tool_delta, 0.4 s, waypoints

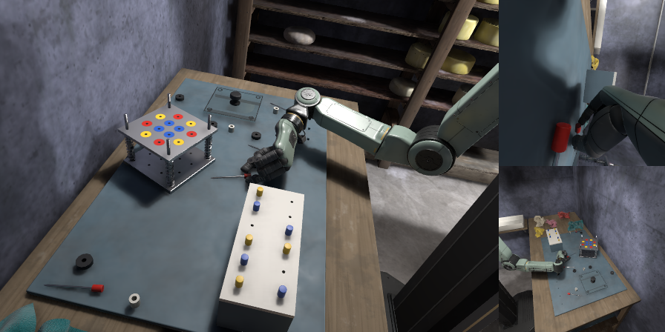R 72 586 644, -81 53 -25, 23 -11 -97, 11, tips 18 35 148, 21 78 150, 8 53 90, -14 48 80. Base. Camera 1493, 8 66 75, 99 -12 0

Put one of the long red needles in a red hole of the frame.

R503500502500501500501t502499500i500500500m500500500r500500500 B500500500
